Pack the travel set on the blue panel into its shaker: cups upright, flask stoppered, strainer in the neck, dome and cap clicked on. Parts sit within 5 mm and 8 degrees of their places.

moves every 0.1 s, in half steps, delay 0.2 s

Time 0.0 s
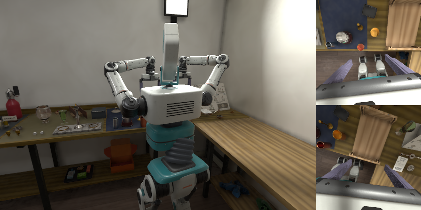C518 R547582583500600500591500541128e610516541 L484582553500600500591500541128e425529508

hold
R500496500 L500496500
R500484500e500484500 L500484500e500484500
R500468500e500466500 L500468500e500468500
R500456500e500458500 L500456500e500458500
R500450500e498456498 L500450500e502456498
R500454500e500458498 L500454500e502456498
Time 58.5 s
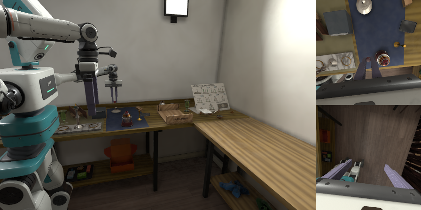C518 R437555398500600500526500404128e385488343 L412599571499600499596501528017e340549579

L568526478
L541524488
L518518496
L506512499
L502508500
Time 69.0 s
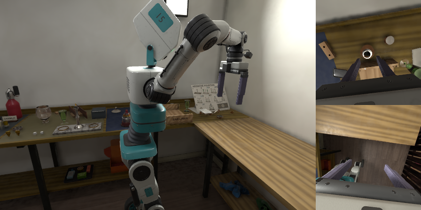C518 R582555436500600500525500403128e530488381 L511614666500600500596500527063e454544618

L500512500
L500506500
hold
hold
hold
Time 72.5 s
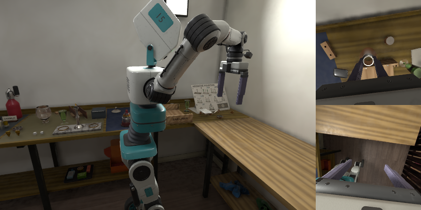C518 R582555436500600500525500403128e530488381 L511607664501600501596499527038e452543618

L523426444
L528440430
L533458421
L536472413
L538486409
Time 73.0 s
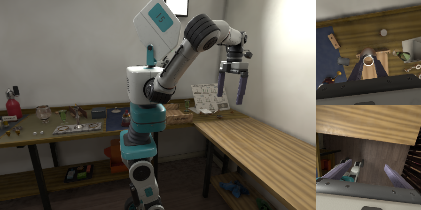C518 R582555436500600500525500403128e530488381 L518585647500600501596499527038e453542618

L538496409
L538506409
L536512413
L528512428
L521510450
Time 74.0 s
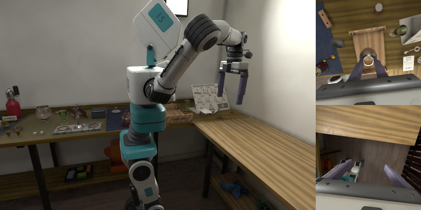C518 R582555436500600500525500403128e530488381 L531586615500600500596500527038e460545619

B495500500
B487500501
B478500502
B469500502
B461500502
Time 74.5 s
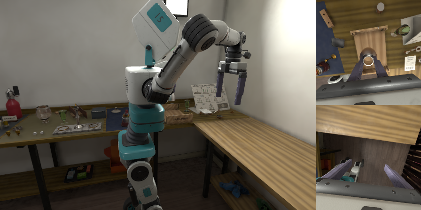C518 R579555435500600500525500403128e528488380 L527586615500600500596500527038e458545618

B454500502
B447500503
B442500504
B438500504
B435499504
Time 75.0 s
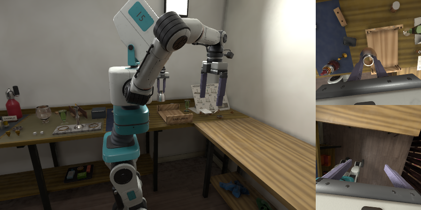C518 R555555430500600500526500404128e507488375 L502586609500600500596500528038e435545612

B433499504
B432500504
B432500504
B434500504
B437500504
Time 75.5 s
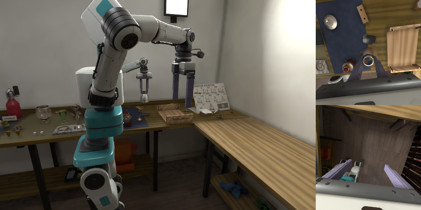C518 R516555421500600500528500404128e466488364 L461586599500600500595500530038e390545600

B441500504
B446500503
B453500503
B460499503
B468499502
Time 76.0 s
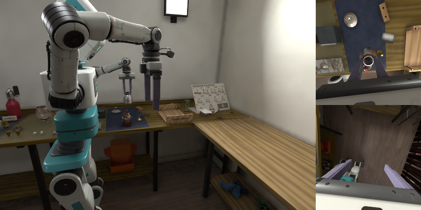C518 R489555414500600500529500404128e442488358 L431586591501600500595499531038e363545593

B476500501
B485501501
B493500501
hold
L502500498
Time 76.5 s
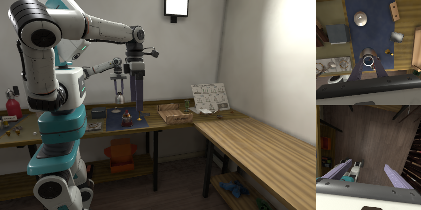C518 R475554410500600500530500405128e427488353 L416586587501600500595499532038e346545587

hold
hold
L516496479
L534490455
L548488436
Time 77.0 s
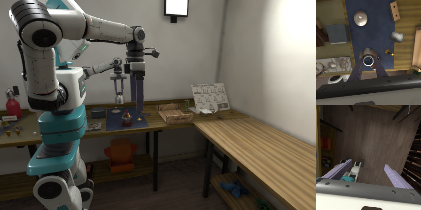C518 R476555410500600500530500405128e427488353 L417586587500600500595500532038e346545587

L557490427500502500500
L559496423500504500500e580504499
L553504428e562488497
L537514449e538482497
L521520472e514488499
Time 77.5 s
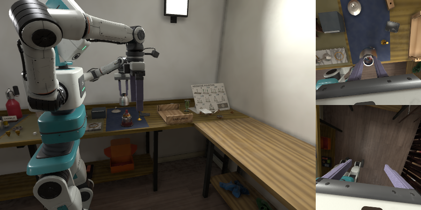C518 R476555410500600500530500405128e427488353 L432584566500600501595500530038e367547588

L509516489
L502510496
L500506500
L500504500
hold
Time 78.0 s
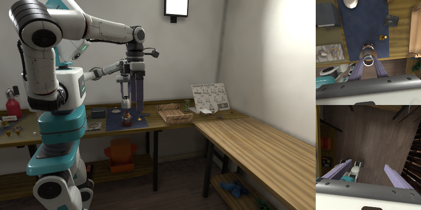C518 R476555410500600500530500405128e427488353 L435588562500600500595500530038e369545588

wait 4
L502500500
hold
hold
hold
L500514502
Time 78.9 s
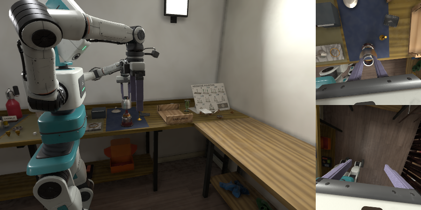C518 R476555410500600500530500405128e427488353 L435588562500600500595500530038e369546588

L498528502
L498536502
L500538500
L500546500
L500554500
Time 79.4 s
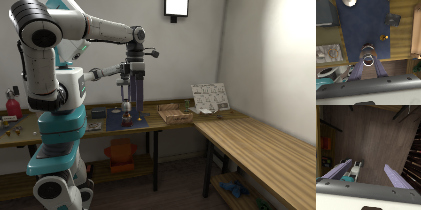C518 R476555410500600500530500405128e427488353 L435596562500600500595500530038e367547588

L500548500
L500534500
L500526500
L498522500
L498528500
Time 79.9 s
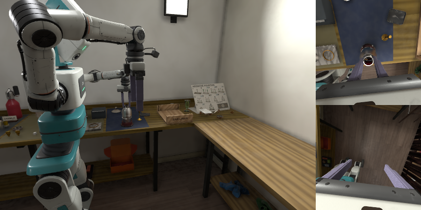C518 R476555410500600500530500405128e427488353 L435606563500600500595500530038e365550588

L498536500
L496544500
L494550501
L494550501
hold
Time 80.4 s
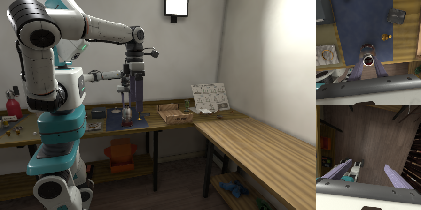C518 R476555409500600500530500405128e427488353 L436607562500600501595500530039e366551588

hold
hold
hold
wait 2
L494546503
L494544503
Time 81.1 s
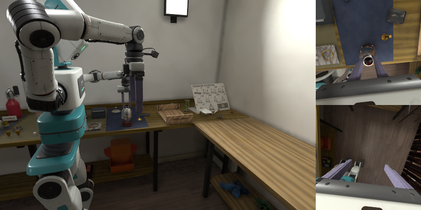C518 R476555409500600500530500405128e427488353 L436607562499600501595500530039e367551588

hold
hold
hold
L494542501
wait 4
L494544503
hold
hold
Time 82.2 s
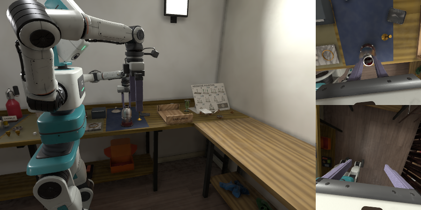C518 R476555409500600500530500405128e427488353 L436607562500600501595500530039e367551588

hold
hold
hold
hold
hold
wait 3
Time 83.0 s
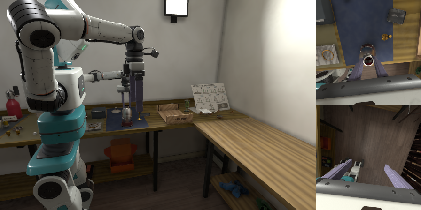C518 R476555409500600500530500405128e427488353 L436607562500600500595500530039e366551588

L494532501
L494520501
L494510503
L494502501
L496500500
L500498500
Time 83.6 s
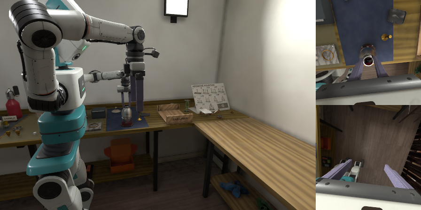C518 R476555410500600500530500405128e427488353 L435607562500600500595500530039e365551588

hold
hold
L500496502500500498500
L498494502
L498494500500500496500
hold
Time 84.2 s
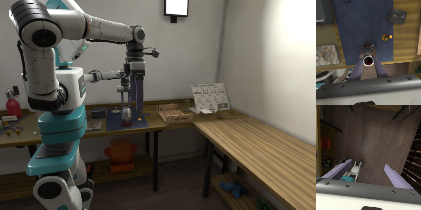C518 R476554410500600500530500405128e427488353 L435606563501600500595499530039e365550588

hold
L500500500
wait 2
L500506500
L500512500
L500514500
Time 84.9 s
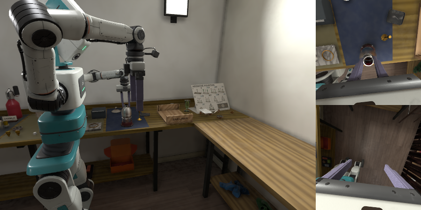C518 R476555410500600500530500405128e427488353 L435605563503600500595497530039e363550588

L500514500
hold
hold
hold
L500508500
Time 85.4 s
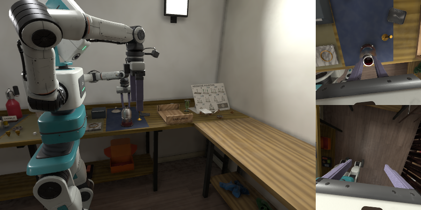C518 R476555410500600500530500405128e427488353 L435608563502600500595498530039e363551588

L500514500
L498516500
L498520500
L498528502
L500532502
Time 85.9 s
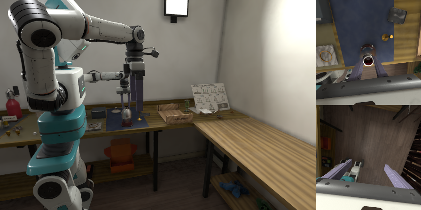C518 R476555410500600500530500405128e427488353 L435609562503600500595497530039e363551588

hold
hold
hold
L498524500
L500516500
L500508500
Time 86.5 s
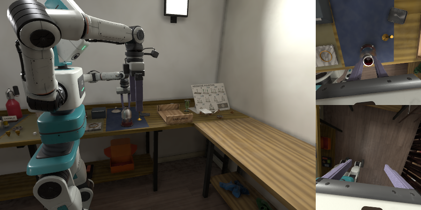C518 R476555410500600500530500405128e427488353 L435610563502600500595498530038e363551588

L500502500
L500500500
hold
hold
L500500500500500500519
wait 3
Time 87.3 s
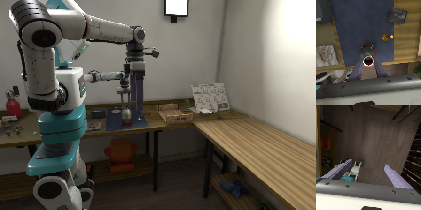C518 R476555410500600500530500405128e427488353 L435610563502600500595498530038e363551588

hold
hold
L502488500
L502464500498496498500
L508452503498488496500
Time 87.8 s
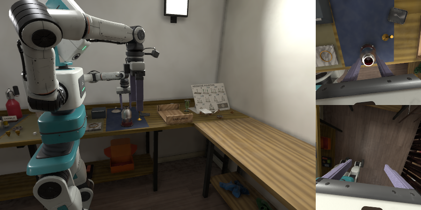C518 R476555410500600500530500405128e427488353 L434609563502600500595498530057e363551588

L517458512496476496500
L528470519494466495500
L538482523495464493500
L542492524495464493500
L542496526495464493500
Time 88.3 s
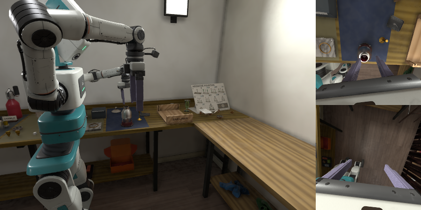C518 R476555410500600500530500405128e427488353 L439599565506600498587496549057e365549588

L544500528497464494500
L544502528497464492500
L542504528495466492500
L542506528495466493500
L542510528497464494500e516498497
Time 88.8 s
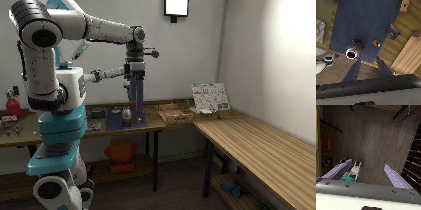C518 R476555410500600500530500405128e427488353 L452599574514599496562494578057e370550587

L540512528497464494500
L540514530495464492500
L538518529495464492500
L536520527497466492500
L536520527497466494500
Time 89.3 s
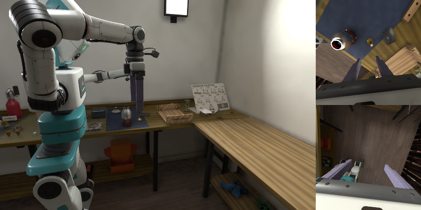C518 R476555410500600500530500405128e427488353 L462602581521598497535496594057e374551586

L536522529495464493500
L536524527495464493500
L530520525497470494500
L524516520499476494500
L515510513500484496500
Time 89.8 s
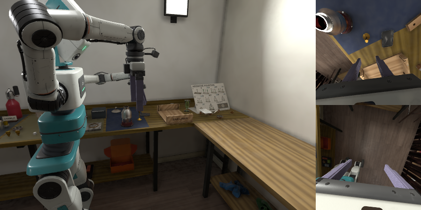C518 R476555410500600500530500405128e427488353 L473608589528596500500500600057e380554585

L506504505
hold
hold
B502500500
B506500500
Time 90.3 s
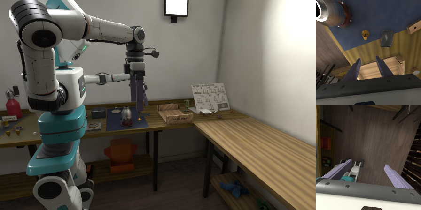C518 R476555410500600500530500405128e427488353 L475609590529596502492500600057e381555584

B512500499
B518500499
B523500498
B529500498
B535500498
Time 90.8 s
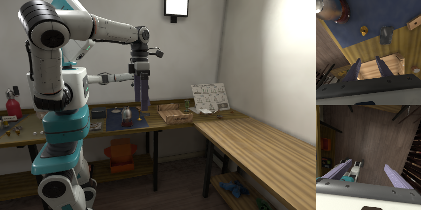C518 R482555412500600500530500405128e431488354 L481609592529596502493500600057e386555586

B540500498
B545500497
B550500496
B554500496
B557499496
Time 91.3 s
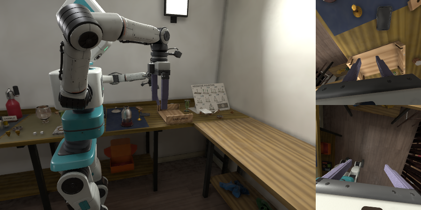C518 R504555418500600500529500404128e455488361 L506609598529596502494500600057e412555593

B561499496
B564500496
B566500496
B568500496
B571500496
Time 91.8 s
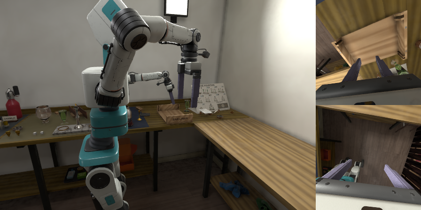C518 R533555424500600500527500404128e479488368 L537609605529596502495500600057e440555600

B572500495
B572499495
B572499495
B572500495
B571500495
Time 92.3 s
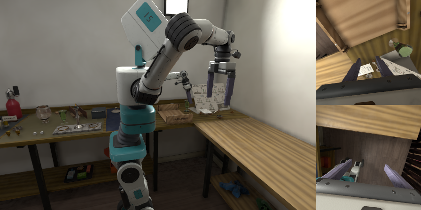C518 R575555434500600500525500403128e523488379 L582609614529596501497500600057e488555612

B569500496
B567500496
B565500496
B563500496
B559499496
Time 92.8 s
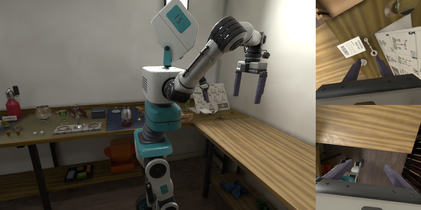C518 R611555441500600500524500403128e558488387 L621609621529596500499500600057e527555621

B555499496
B551500497
B547500497
B542500497
B537500497
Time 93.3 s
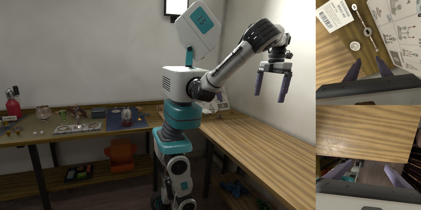C518 R637555446500600500522500403128e581488392 L650609626529596500500500600057e553555626

B532500498
B526500499
B520500499
B514500499
B508500499
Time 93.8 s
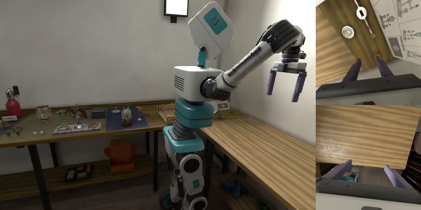C518 R655555449500600500522500402128e600488396 L669610629529596500501500600057e573555630

hold
hold
L519512514500494498479
L542530530500486498500
L559544541500480498500
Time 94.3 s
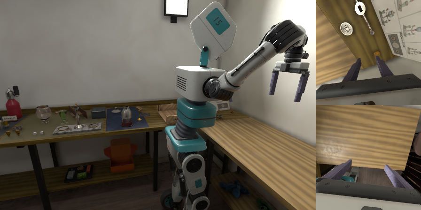C518 R657555449500600500521500402128e603488397 L672609630530596500501500600057e578555631

L566552548500478496500
L560564545500476496500
L547570536502478496500
L528560523502486496500
L513542509502492496500
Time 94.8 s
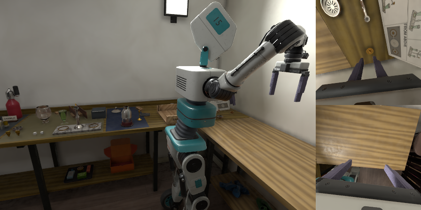C518 R657555449500600500521500402128e603488397 L688626642531595506480501598036e594560621

L504524504
L502514502
hold
L500504500
hold
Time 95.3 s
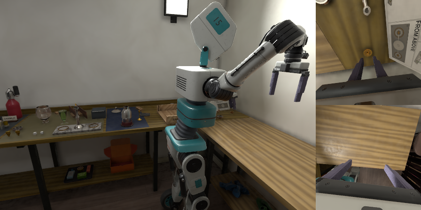C518 R657555449500600500521500402128e603488397 L690633643532594508476500597036e596563618

L500500500
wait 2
L496518500
L492534499
L492538499
L496530500
